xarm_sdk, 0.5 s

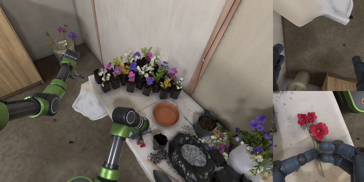R 539 75 721, 0 0 -100, -90 44 0, 1, tips 0 -9 129, 12 10 131, -12 9 131. L 429 671 632, 13 14 -98, -99 -8 -14, 126, tips 0 75 145, 12 -74 147, -12 -74 147. Camera 296 -172 1546, 39 46 -79, 80 -59 5
right.set_servo_cartesian([539.5, 74.8, 721.1, 179.8, -0.1, -116.1])
right.set_gripper_position(6)
right.move_thumb(0.0, -8.9, 128.8)
right.move_index(11.5, 9.8, 131.0)
right.move_middle(-11.5, 8.5, 130.6)
left.set_servo_cartesian([429.1, 671.2, 631.9, -171.7, 7.5, -84.1])
left.set_gripper_position(850)
left.move_thumb(0.0, 75.2, 145.4)
left.move_index(11.5, -74.1, 146.5)
left.move_middle(-11.5, -74.1, 146.5)

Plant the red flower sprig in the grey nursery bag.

right.set_servo_cartesian([541.9, 72.7, 759.1, 182.5, -4.6, -113.8])
right.set_gripper_position(0)
right.move_thumb(0.0, -6.4, 127.2)
right.move_index(11.5, 5.7, 128.9)
right.move_middle(-11.5, 6.6, 129.5)
left.set_servo_cartesian([429.2, 671.1, 631.9, -171.7, 7.5, -84.1])
